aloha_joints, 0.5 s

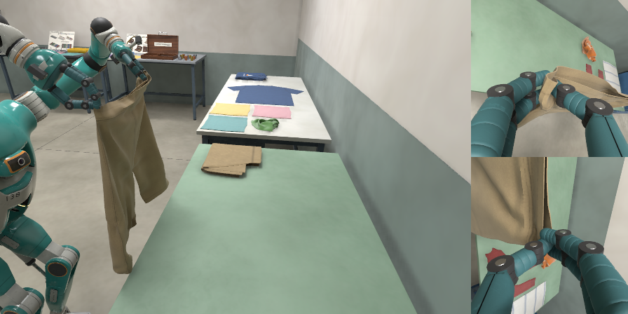R joints 153 77 -84 102 -86 79 -129, 552 -167 1278, 73 14 -67, 66 11 74, 0, tips 0 -4 145, 12 -3 145, -12 4 147. L joints 137 85 -69 104 -80 69 -22, 551 174 1270, 69 -39 -61, -4 -86 51, 0, tips 0 5 145, 12 -6 147, -12 -5 147. Torso joints 411. Base. Camera 910 -813 1479, -3 89 -45, 100 5 3
[2.383, 1.488, -1.196, 1.814, -1.392, 1.212, -0.384, 0.00, 0.000, 0.005, 0.145, 0.012, -0.006, 0.147, -0.012, -0.005, 0.147, 2.664, 1.349, -1.469, 1.782, -1.500, 1.374, -2.253, 0.00, 0.000, -0.004, 0.145, 0.012, -0.003, 0.145, -0.012, 0.004, 0.147, 0.411, 0.000, 0.000, 0.000]

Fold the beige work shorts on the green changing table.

[2.384, 1.491, -1.195, 1.816, -1.390, 1.214, -0.385, 0.00, 0.000, -0.024, 0.126, 0.012, 0.018, 0.133, -0.012, 0.019, 0.133, 2.666, 1.349, -1.469, 1.783, -1.500, 1.378, -2.252, 0.00, 0.000, 0.024, 0.126, 0.012, -0.023, 0.133, -0.012, -0.021, 0.133, 0.411, -0.019, 0.007, -0.011]
